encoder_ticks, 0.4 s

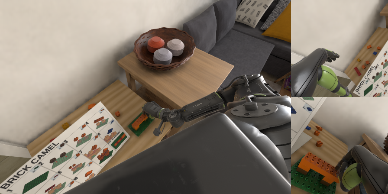R joints 36 60 -99 121 -37 -46 101, 340 -151 785, 28 18 -94, 88 35 33, 0, tips 21 44 80, 17 50 125, 6 44 74, -10 41 66, -23 38 59. L joints 60 115 -17 139 111 -78 38, 267 333 1215, 0 0 -100, -100 0 0, 96, tips 15 12 123, 21 -106 124, 4 -106 125, -13 -107 122, -28 -104 102. Torso joints 470. Base. Head -26 58. Camera 83 -30 1424, 48 -23 -85, -44 -90 0
2456,2728,921,3426,1631,1521,3202,0,21,44,80,17,50,125,6,44,74,-10,41,66,-23,38,59,2729,3357,1857,3625,3315,1160,2478,96,15,12,123,21,-106,124,4,-106,125,-13,-107,122,-28,-104,102,470,0,0,2048,1753,2706

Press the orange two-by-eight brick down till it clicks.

2450,2689,891,3455,1627,1447,3182,0,21,44,80,17,48,125,6,43,75,-10,41,66,-23,38,59,2727,3356,1859,3625,3315,1160,2478,96,15,12,123,21,-106,124,4,-106,125,-13,-107,122,-28,-104,102,470,0,0,2048,1754,2706
